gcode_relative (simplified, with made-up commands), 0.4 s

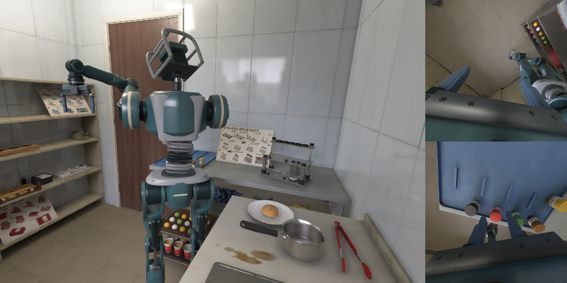R 453 -34 111, -1 -1 -100, -9 -100 1, 41. L 154 472 425, 0 0 -100, 0 -100 0, 110. Base. Camera -1030 92 519, 94 -25 -22, -25 -97 3

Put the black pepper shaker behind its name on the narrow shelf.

T1 G91 G1 X17.2 Y53.5 Z-13.0 A0.0 B-0.2 C7.9 S41.4
